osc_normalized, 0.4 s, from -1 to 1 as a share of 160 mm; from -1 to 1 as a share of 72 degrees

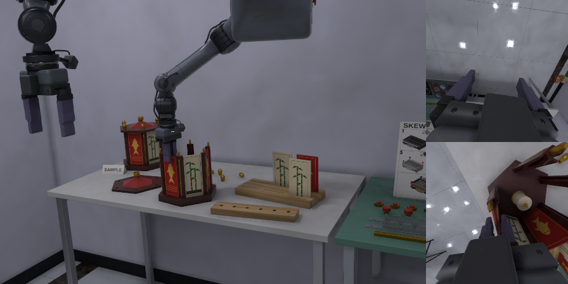R 456 -454 183, 0 0 -100, -46 -89 0, 20. L 440 330 462, 0 0 -100, 94 -34 0, 94. Base. Camera -101 1151 628, 23 -95 -23, -97 -22 -5

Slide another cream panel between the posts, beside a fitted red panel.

[-0.001, -0.001, 0.038, 0.000, 0.000, 0.000, 0.45, 0.000, 0.000, 0.000, 0.000, 0.000, 0.000, -1.00, 0.000, 0.000, 0.000]
